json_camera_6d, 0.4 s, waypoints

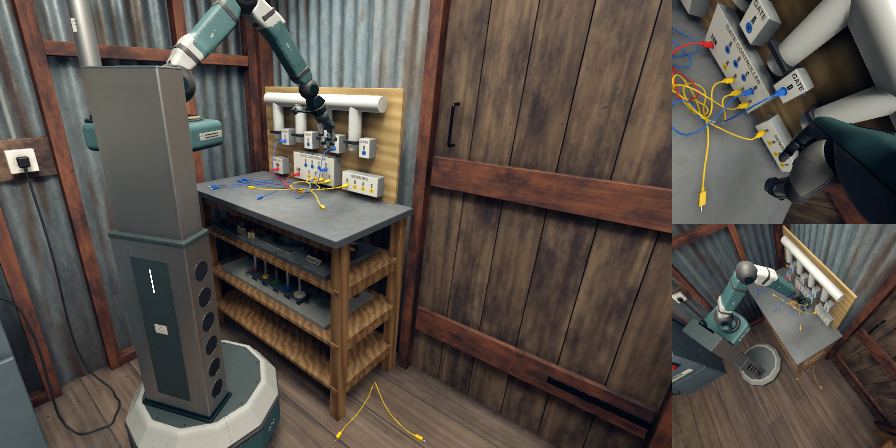R -31 -313 1468, 10 99 11, 54 -14 83, 16, tips 15 25 125, 15 69 125, 7 43 73. Base. Camera 1325, 1 -93 -35
{"arm": {"position": [-0.031, -0.313, 1.468], "rotation": [-0.836, 0.027, 0.548, 0.539, -0.145, 0.830], "gripper": 0.016, "thumb": [0.015, 0.025, 0.125], "index": [0.015, 0.069, 0.125], "middle": [0.007, 0.043, 0.073]}, "base": [0.000, 0.000, 0.000]}

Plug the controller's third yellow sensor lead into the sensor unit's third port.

{"arm": {"position": [-0.032, -0.285, 1.457], "rotation": [-0.527, -0.309, 0.791, 0.849, -0.149, 0.507], "gripper": 0.016, "thumb": [0.016, 0.025, 0.125], "index": [0.015, 0.069, 0.125], "middle": [0.007, 0.043, 0.074]}, "base": [0.000, 0.000, 0.000]}
